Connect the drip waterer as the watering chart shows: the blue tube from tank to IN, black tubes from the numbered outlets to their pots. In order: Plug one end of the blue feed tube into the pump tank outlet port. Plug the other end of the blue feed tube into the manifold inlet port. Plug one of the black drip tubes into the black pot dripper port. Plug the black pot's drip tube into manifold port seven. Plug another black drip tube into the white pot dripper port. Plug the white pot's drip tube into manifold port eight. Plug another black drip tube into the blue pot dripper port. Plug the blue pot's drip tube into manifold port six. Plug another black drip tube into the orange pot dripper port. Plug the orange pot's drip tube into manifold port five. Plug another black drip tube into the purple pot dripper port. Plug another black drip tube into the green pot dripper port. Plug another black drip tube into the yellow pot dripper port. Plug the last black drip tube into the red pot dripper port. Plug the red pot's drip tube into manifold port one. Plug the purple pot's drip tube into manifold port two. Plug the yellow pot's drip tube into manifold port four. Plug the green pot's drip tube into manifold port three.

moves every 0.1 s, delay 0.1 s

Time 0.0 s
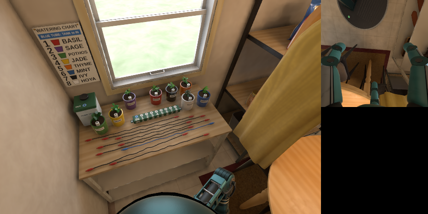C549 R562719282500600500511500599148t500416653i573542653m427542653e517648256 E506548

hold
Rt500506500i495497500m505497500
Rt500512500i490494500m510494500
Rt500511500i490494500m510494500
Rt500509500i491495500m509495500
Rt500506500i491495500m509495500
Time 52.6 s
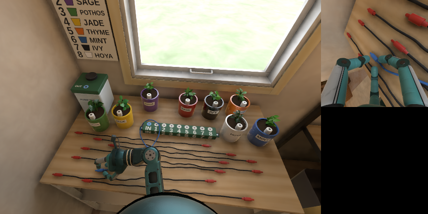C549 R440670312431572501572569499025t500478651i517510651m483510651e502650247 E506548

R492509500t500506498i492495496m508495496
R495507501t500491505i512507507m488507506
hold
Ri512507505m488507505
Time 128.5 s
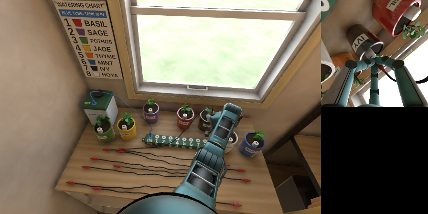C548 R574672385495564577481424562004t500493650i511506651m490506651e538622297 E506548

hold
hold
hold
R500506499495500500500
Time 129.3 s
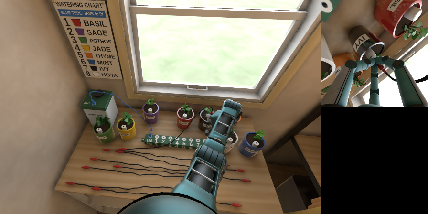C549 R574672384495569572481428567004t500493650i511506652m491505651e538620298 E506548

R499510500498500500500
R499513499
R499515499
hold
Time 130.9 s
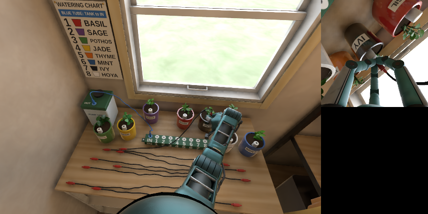C548 R574673384494558581478420556003t500495649i510506651m490506651e537626293 E506548

hold
R499513500t500498501
Rt500496504
Rt500494506
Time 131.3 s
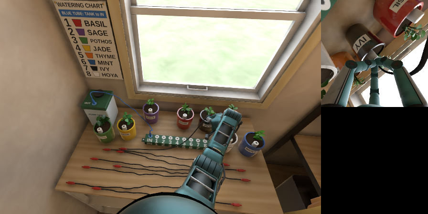C548 R574674384494559581478420556000t500496647i507504650m493504650e537626293 E506548

Rt500493508
Rt500492508
R501503503500500500500t500489509
Rt500487508
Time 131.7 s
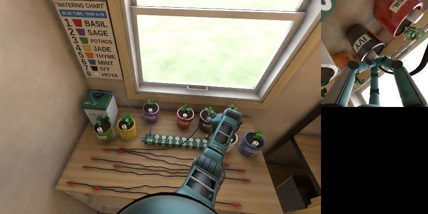C548 R574673384494559581478420556000t500496650i507504650m493504651e537626294 E506548

Rt500491504
Rt500493501
Rt500493500
Rt500493500
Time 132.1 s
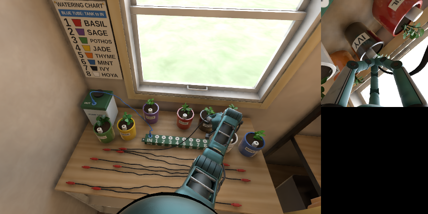C548 R574672384494558581478420556000t500494650i506504650m494504650e537626293 E506548

hold
R500506500t500492504i495497497m506496496
R500504500t500484505i512507503m488507503
R500503500t500479506i513508503m487508503
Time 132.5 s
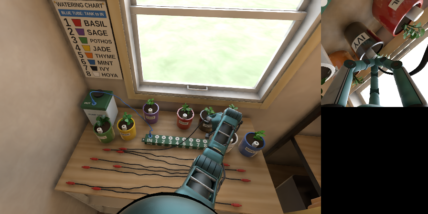C549 R574673384494558581478420556000t500493648i507504650m494504650e537626293 E506548

R500503500t500477506
Rt500476506m493504501
Rt500477506i503502500
Rt500477507
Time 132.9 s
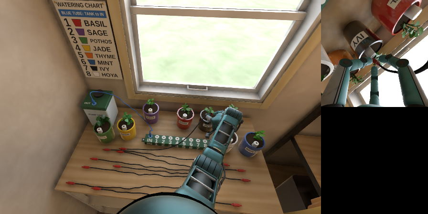C549 R574671385494558581478420555023t500484649i519511653m481511653e537626293 E506548

Rt500477507
Rt500476507
Rt500475507
Rt500474508
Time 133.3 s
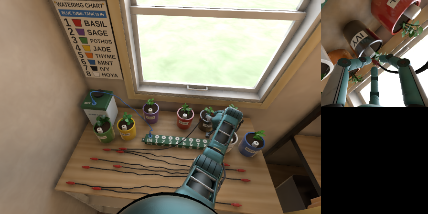C548 R575671385495558582478420555026t500482649i520511652m480511652e537626293 E506548

Rt500474508
R501500502500500500500t500509499
Rt500518496
R499498499t500519496
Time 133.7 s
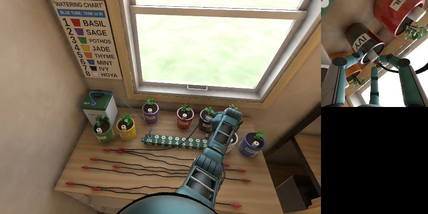C549 R574674383494559580478421557039t500462656i520511652m480511653e536626292 E506548

Rt500516496
Rt500511497
Rt500502499
Rt500498500
